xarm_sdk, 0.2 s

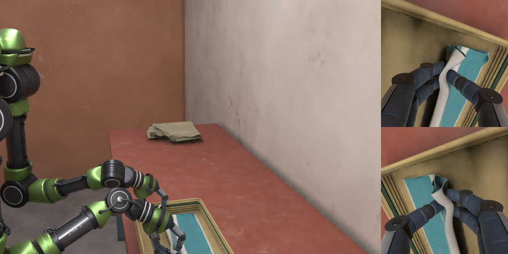R 527 -125 859, 42 -6 -90, -89 16 -43, 0, tips 0 -7 142, 12 10 145, -12 8 145. L 525 136 858, 43 6 -90, 89 17 43, 0, tips 0 9 145, 12 -6 147, -12 -5 148. Base. Camera 332 -1122 1539, 23 93 -28, 97 -24 0
right.set_servo_cartesian([526.8, -124.9, 858.9, -154.6, 0.7, -99.7])
right.set_gripper_position(0)
right.move_thumb(0.0, -6.7, 142.1)
right.move_index(11.5, 9.5, 145.4)
right.move_middle(-11.5, 8.0, 144.6)
left.set_servo_cartesian([525.2, 135.7, 858.0, 154.5, 1.2, 100.2])
left.set_gripper_position(0)
left.move_thumb(0.0, 9.2, 145.2)
left.move_index(11.5, -6.0, 147.0)
left.move_middle(-11.5, -4.6, 147.6)
base.move(0.0, 0.0, 0.0)

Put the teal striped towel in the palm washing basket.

right.set_servo_cartesian([524.5, -125.5, 855.0, -155.2, 0.9, -99.7])
right.move_thumb(0.0, 9.2, 133.5)
right.move_index(11.5, -5.6, 138.1)
right.move_middle(-11.5, -5.5, 138.2)
left.set_servo_cartesian([522.9, 136.2, 854.2, 155.1, 1.2, 100.2])
left.move_thumb(0.0, -15.1, 132.3)
left.move_index(11.5, 13.4, 137.1)
left.move_middle(-11.5, 15.6, 136.8)
